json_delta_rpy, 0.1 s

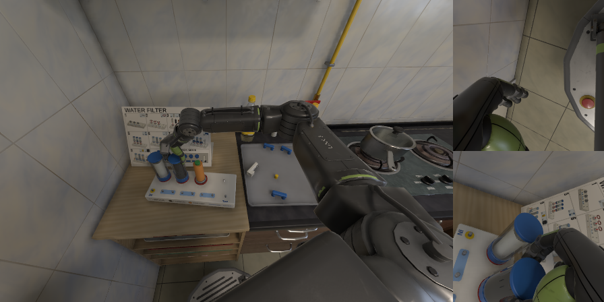R 545 -19 997, 0 -1 -100, 77 64 -1, 49, tips 16 13 125, 24 77 125, 7 78 125, -10 40 63, -21 40 57. L 28 257 487, -76 -24 -61, -39 -59 71, 96, tips 15 12 123, 21 -106 124, 4 -106 125, -13 -107 122, -28 -104 102. Base. Head -25 45. Camera 97 -33 1445, 64 -30 -71, -42 -91 0

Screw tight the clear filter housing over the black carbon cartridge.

{"right": {"position": {"x": 0.5, "y": 0.3, "z": 0.0}, "rotation": {"roll": -0.1, "pitch": -0.2, "yaw": -9.5}, "grip": 0.35, "thumb": {"thumb_x": -0.1, "thumb_y": 1.0, "thumb_z": -1.0}, "index": {"index_x": -0.1, "index_y": -1.2, "index_z": -0.1}, "middle": {"middle_x": -0.4, "middle_y": -1.1, "middle_z": -0.1}, "ring": {"ring_x": 0.0, "ring_y": -0.1, "ring_z": -1.0}, "little": {"little_x": 0.8, "little_y": 0.6, "little_z": -1.5}}}
